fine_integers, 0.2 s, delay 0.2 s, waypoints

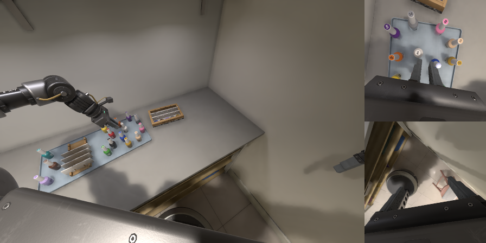R 364 -518 229, 0 0 -100, 0 -100 0, 110. L 497 453 104, 22 -26 -94, -77 -63 -1, 18. Base. Head 10 48. Camera 128 14 619, 66 12 -74, 17 -98 0
36430,-51832,22862,31414,-17,-8,11000,49651,45328,10382,26748,-12667,4763,1809,0,0,0,1753,8335

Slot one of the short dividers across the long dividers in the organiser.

36435,-51857,22854,31406,-18,-3,11000,46085,49488,10400,26591,-12931,4661,1809,65,0,-9,1743,8335
